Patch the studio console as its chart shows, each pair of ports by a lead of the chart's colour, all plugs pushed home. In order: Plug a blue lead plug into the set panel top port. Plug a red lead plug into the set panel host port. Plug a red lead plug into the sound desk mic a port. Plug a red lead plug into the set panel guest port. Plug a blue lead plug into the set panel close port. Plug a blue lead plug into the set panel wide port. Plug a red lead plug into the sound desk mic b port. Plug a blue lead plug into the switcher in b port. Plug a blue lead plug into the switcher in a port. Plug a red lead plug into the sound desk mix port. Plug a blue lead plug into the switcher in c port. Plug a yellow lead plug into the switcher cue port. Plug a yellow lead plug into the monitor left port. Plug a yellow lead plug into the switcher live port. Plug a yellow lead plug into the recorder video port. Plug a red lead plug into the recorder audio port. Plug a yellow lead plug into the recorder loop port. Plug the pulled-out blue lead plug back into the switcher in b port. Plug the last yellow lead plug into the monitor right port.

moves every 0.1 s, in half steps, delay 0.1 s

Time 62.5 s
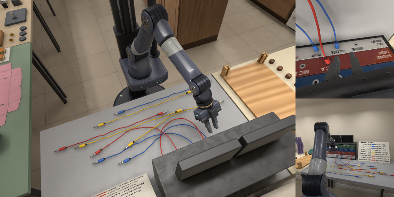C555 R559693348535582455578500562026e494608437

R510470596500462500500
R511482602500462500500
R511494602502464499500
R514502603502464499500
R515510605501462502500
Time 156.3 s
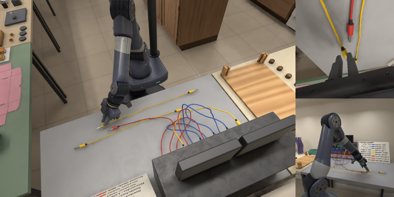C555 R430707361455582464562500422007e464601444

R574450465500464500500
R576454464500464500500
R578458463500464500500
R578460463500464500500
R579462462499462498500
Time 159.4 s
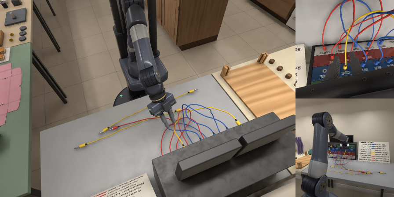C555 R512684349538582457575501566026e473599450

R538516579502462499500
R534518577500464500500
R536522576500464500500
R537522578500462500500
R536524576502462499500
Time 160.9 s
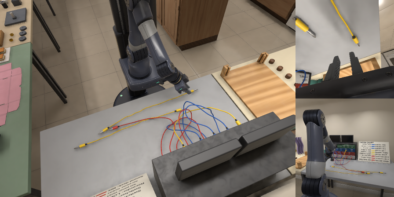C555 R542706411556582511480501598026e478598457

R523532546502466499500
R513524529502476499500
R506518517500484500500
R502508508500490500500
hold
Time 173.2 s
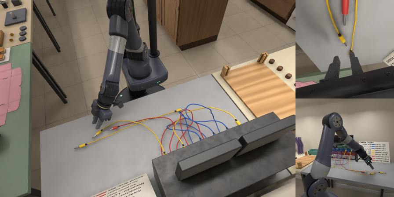C555 R418705357455582465561500421026e460602441

R496552497500486500500
R496558496500486500500
R496552496500488500500
R496544497500492500500
R496534497
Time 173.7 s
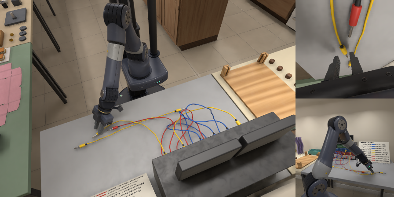C555 R417718356459582461569500428026e457606435

R496522497500498500500
R497512499
R497504499
hold
R500500500500500500474
hold
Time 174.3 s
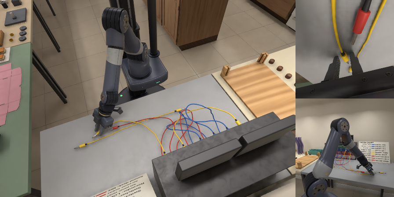C555 R416722355459582460570500429026e455608431

hold
hold
hold
hold
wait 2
R513476498498492501500
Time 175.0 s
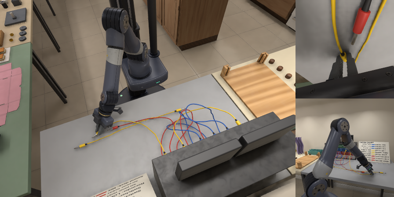C555 R416722355459582460570500429012e455608431

R529454495498484501500
R549440491500478500500
R565440487502474499500
R577442484500472500500
R585444482500472500500
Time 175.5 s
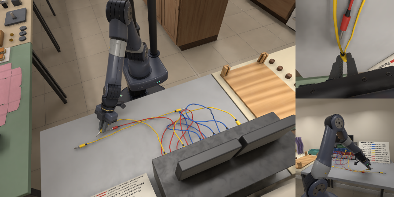C555 R428709353467582453582500443012e462602442

R589448482500472500500
R590452479499472498500
R592454478499472498500
R592456478502472499500
R592456478500472500500
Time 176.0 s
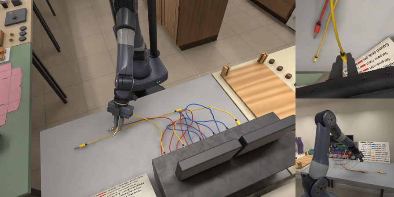C555 R453695347480582446594501466012e468599450

R594458477499472498500
R592462478499472498500
R591462476500472500500
R595462475500472500500
R595464475501472497500
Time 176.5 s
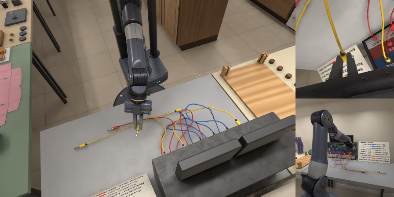C555 R479684341494582443600501492012e472599450

R595466475501472497500
R594468473500472500500
R590470470500472500500
R585474468499470498500
R570482469499472498500
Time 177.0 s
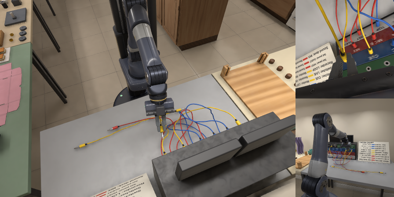C555 R505676333510582444598501518012e477602444

R555488472499476498500
R537494477500482500500
R520498486500490500500
R508498494
hold
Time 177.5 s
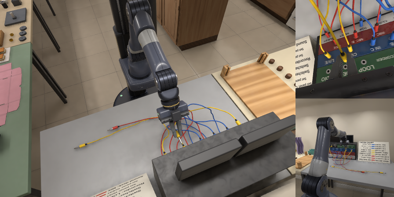C555 R516674327519582447594500534012e480605438

hold
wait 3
R496498502
R495498503
R496498502
hold
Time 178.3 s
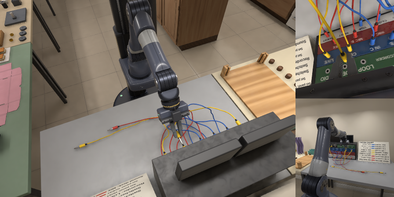C555 R516674328519582446594500534012e480604438

hold
R495500491500498500500
R491502482
R489502479500498500500
R492498479
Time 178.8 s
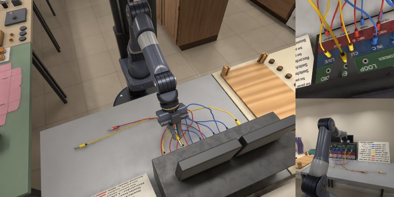C555 R515674325520582447594500535012e480605436

R497498481
R502498481
R504500482
R506500481
R508498480
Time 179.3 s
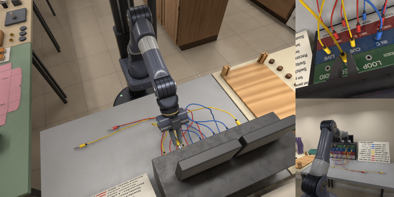C555 R515675319520582447594500535012e481608430

R509498478
R510498475497498499500
R509498473
R510498475
R508498480
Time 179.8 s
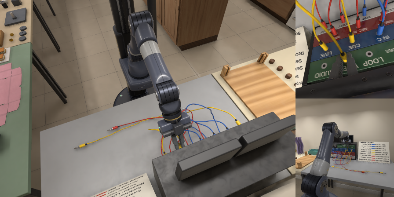C555 R517674314520583448593500536012e482612425

hold
hold
hold
hold
hold
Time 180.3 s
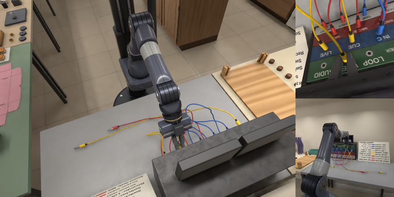C555 R517674314520583448593500536012e482612425

hold
hold
hold
hold
hold
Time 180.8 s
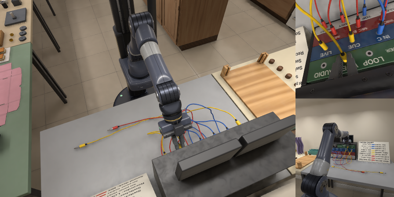C555 R517674314520583448593500536012e482612425

hold
R503500492
R502500499495500498515
R500500500496500497513
hold
hold
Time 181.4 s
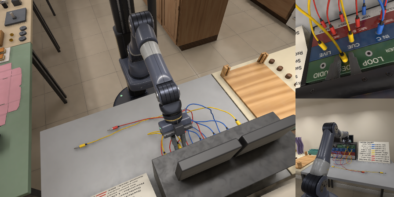C555 R517675314521582447593500536025e482611426

R496494504498502501500
R484476517498508501500
R470458533500516500500
R451460545500524500500
R437476552500532500500
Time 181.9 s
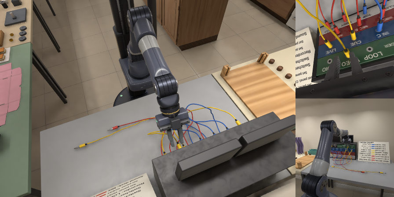C555 R511668320514582445597500525025e479606434

R430496553500536500500
R427512550500536500500
R426524549500536500500
R425530547500538500500
R427534546500538500500
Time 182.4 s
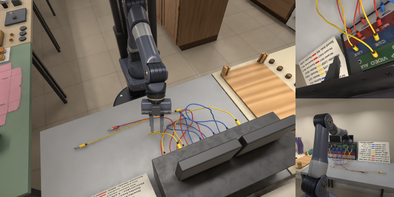C555 R491672333495582443600500491025e475600447

R429538545500536500500
R430540542502536499500
R430542542503538501500
R431546541501536502500
R430548542500538500500
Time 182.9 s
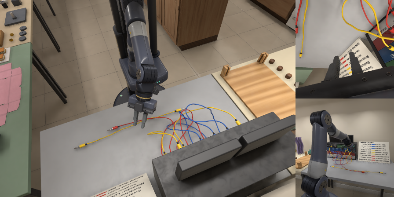C555 R471684345475582448590500457025e472599451

R433548541500538500500
R433550541500538500500
R436552537500536500500
R436554537501536502500
R439554535501536502500
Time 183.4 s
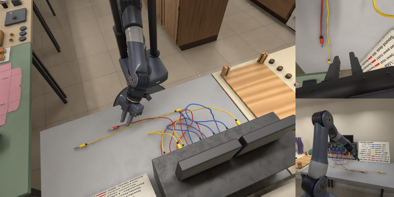C555 R453698355459582460570500429025e471600448

R439554535500538500500
R448552531500536500500
R459546525500534500500
R475534517500526500500
R485520510500518500500
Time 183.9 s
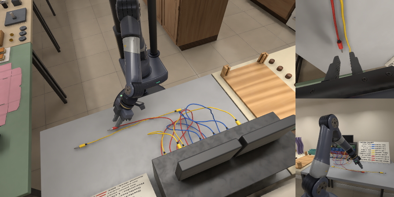C555 R441711363449582474544500410025e469603439

R493508504
R498502501500502500500
hold
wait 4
R502500499
hold
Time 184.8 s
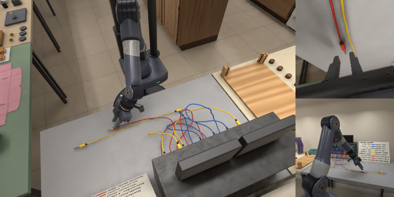C555 R440712363448582477541500409025e469604437

hold
hold
R494518501500504500495
R488536499500508500500
R489540496
R492532497500502500500
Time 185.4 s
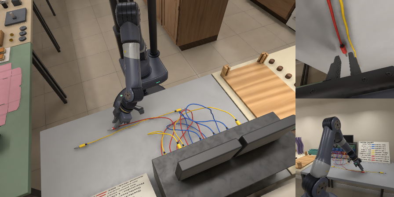C555 R439717362447582479538500407020e469607432

R494522501
R496514500
hold
hold
R500500500500500500479
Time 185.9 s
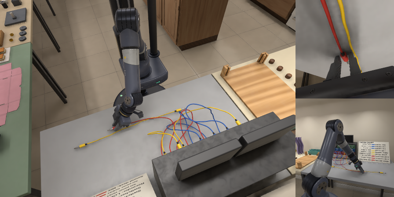C555 R437722362447582479537500407020e468608429

hold
hold
hold
hold
hold
R506476499500490500500
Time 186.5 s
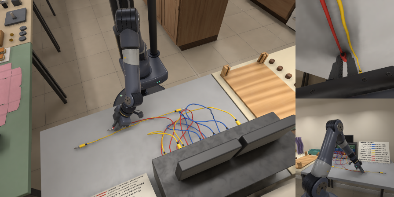C555 R437722362447582479537500407012e468608429

R514454493500480500500
R525440487500470500500
R536436482500464500500
R545434477500464500500
R549436473500464500500
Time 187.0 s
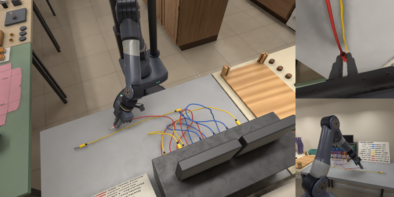C555 R444708359453582467559501419012e469602442

R552438469500464500500
R555440468499462498500
R556444469499462498500
R558444468500464500500
R559446466500464500500
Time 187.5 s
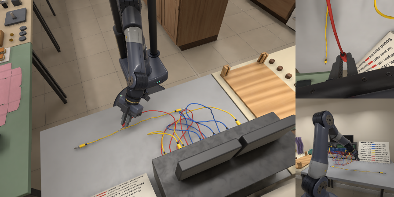C555 R459692350468582453583500444012e471599451

R561450465500462500500
R561452465500462500500
R562452464500464500500
R563456461499464498500
R565458460499462498500
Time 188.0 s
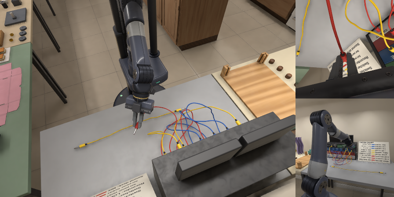C555 R477679340486582445597501476012e472599450

R565464460500462500500
R566468458500462500500
R561478456499464498500
R556488456499464498500
R547502460498464501500
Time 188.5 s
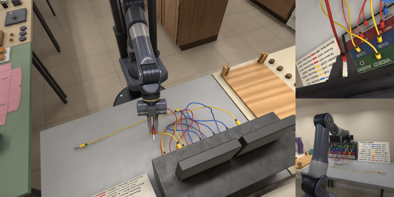C555 R495671329506582443599500511012e475602442

R536514469498466501500
R520516478499474498500
R509512487499484498500
R504506494
hold
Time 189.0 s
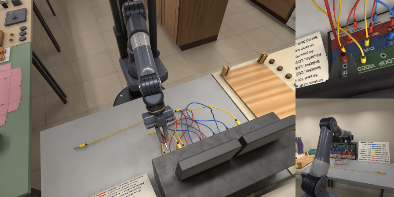C555 R502674322520582446594500534012e475605435

hold
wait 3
R497498504
hold
hold
hold
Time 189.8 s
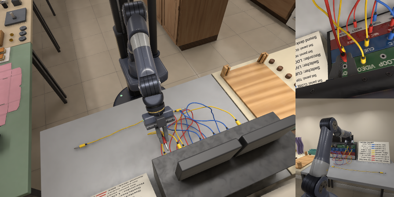C555 R502674322520582446594500534012e475605435

R494500492500498500500
R489500483
R488500481500498500500
R494498483500498500500
R498498483
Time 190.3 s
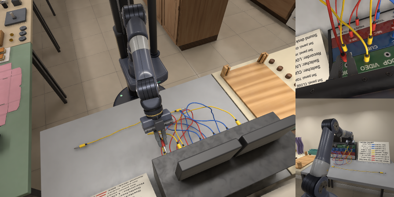C555 R500674318521582447593500536012e475607431

R501498484
R504498482
R506498481
R508498480
R508498480
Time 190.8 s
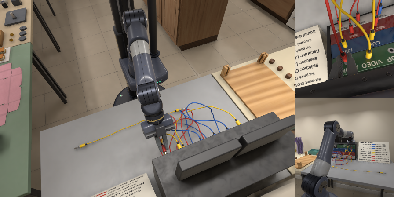C555 R501674313520582447593500536012e476609428

R509498478
R509498478
R510500475
R508498480
hold
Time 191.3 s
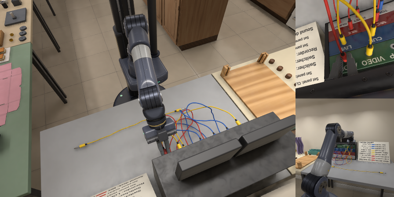C555 R503674309520583448593500536012e477613422

R505498488
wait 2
R502498495
R502498499496500500514
R501498502
hold
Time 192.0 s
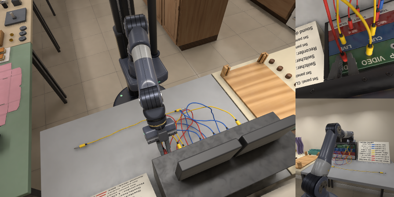C555 R503674309520582447593501536024e477612423

R498498501499500498500
R496494504
R480476514500506500500
R463456528500514500500
R439458535500526500500
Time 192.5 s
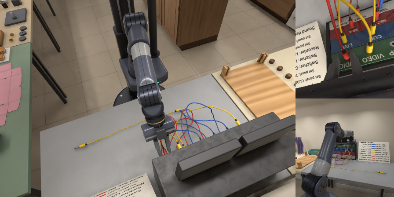C555 R499669312518582446595500531026e475610427

R421472538500532500500
R411490536500536500500
R407504533500538500500
R404516533500538500500
R404522531500536500500
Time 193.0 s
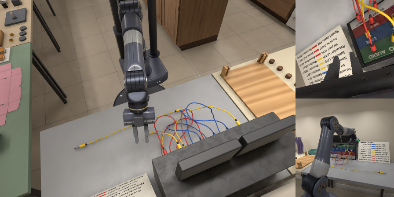C555 R475668321499582442600500498026e470604438

R405526530501536502500
R409530528501536502500
R410532525500538500500
R408534526500538500500
R408538526500538500500
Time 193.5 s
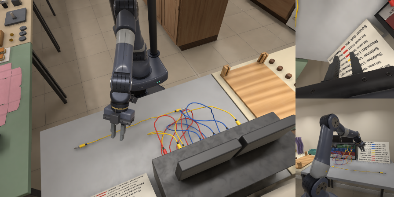C555 R450676328479582446593500464026e466603440

R410540525500538500500
R412542525501536502500
R412544525501536502500
R412546525500538500500
R413546524500538500500
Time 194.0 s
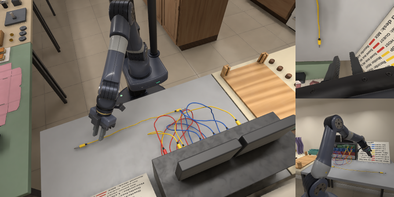C555 R425688334462582457575500434026e461605436

R417548522500536500500
R420548520501536502500
R429548518501536502500
R441544516498534501500
R462532510498526501500
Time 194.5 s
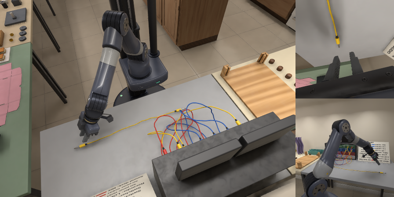C555 R404702339450582472549500413026e454611426

R479522508500518500500
R491510505500510500500
hold
hold
hold
hold
